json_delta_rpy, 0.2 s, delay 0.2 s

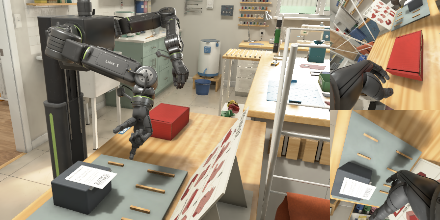R 536 -575 155, -18 -91 -36, 33 29 -90, 60, tips 13 -10 103, 13 87 104, 5 37 64, -9 34 56, -18 33 50. L 485 69 154, -8 7 -99, -72 69 11, 20, tips 13 -23 105, 20 -55 105, 5 -56 106, -8 -34 55, -18 -33 50. Base. Camera 892 -1255 535, -31 89 -34, 94 34 2

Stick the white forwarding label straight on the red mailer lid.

{"right": {"position": {"x": -0.2, "y": 0.0, "z": -16.7}, "grip": 0.50, "thumb": {"thumb_x": 0.0, "thumb_y": 11.1, "thumb_z": 0.1}, "index": {"index_x": -0.1, "index_y": -10.5, "index_z": 0.3}}}
